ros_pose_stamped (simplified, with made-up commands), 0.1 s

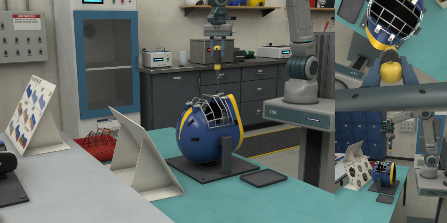R 445 -166 1217, 0 0 -100, 48 -88 0, 31. Base. Camera 1641 933 1331, -63 -75 -22, -77 64 -1
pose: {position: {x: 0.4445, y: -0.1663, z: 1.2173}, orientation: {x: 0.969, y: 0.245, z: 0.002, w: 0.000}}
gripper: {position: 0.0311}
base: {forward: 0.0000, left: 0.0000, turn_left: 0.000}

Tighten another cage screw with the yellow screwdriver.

pose: {position: {x: 0.4456, y: -0.1665, z: 1.2170}, orientation: {x: 0.876, y: 0.482, z: 0.002, w: 0.002}}
gripper: {position: 0.0216}
